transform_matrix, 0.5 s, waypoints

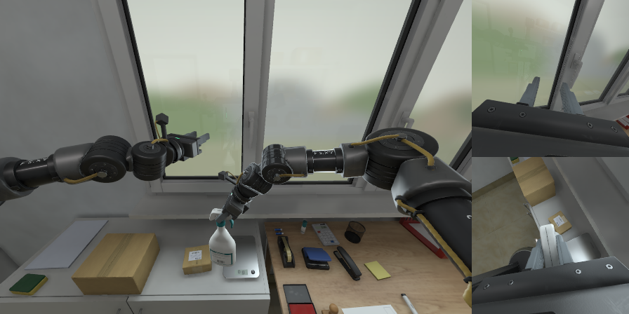R 563 48 1195, 13 55 -82, 97 -23 0, 24. L 678 118 1450, 92 -40 0, -40 -92 -1, 42. Camera 144 -1 1626, 90 -1 -43, -1 -100 0
right matrix: 0.191 0.973 0.130 0.563 0.800 -0.231 0.553 0.048 0.568 -0.002 -0.823 1.195; gripper: 0.024
left matrix: -0.001 -0.401 0.916 0.678 -0.012 -0.916 -0.401 0.118 1.000 -0.012 -0.004 1.450; gripper: 0.042

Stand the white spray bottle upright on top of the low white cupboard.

right matrix: 0.005 1.000 0.000 0.549 0.821 -0.005 0.571 0.127 0.571 -0.003 -0.821 1.095; gripper: 0.000
left matrix: -0.002 -0.400 0.917 0.677 -0.012 -0.916 -0.400 0.118 1.000 -0.012 -0.003 1.451
